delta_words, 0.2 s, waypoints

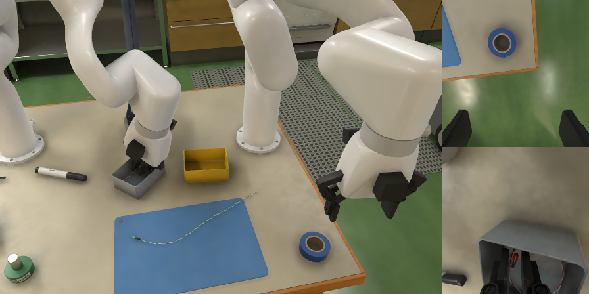R -191 625 665, -31 93 18, 82 36 -45, 13. L 237 471 398, 0 100 0, 100 0 8, 89. Camera 662, 1 65 76, 100 -1 0

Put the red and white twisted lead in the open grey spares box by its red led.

R right 2 up 1 near 4 tipleft 1 open 17
